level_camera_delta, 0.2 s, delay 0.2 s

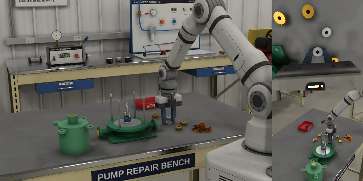R 133 532 1642, 1 100 0, 93 -1 37, 35. Camera 544, -1 23 97, 100 2 0

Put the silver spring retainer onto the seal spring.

R492444495500500500489
